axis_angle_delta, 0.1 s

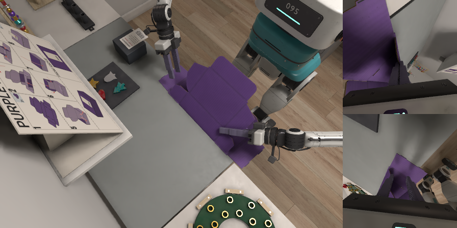R 475 -219 861, 14 47 -87, -91 -29 -30, 45. L 501 112 850, 44 -77 -46, 73 0 69, 3. Base. Camera 880 244 1767, -26 -32 -91, -76 64 0

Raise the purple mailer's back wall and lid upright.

right position: -0.1 -0.6 0.0; rotation: 0.58 0.58 -0.58 18.2; gripper: 4.8
left position: 0.0 0.1 -0.3; rotation: -0.04 -0.92 0.38 0.4; gripper: 0.0
base: 0.0 0.0 0.0
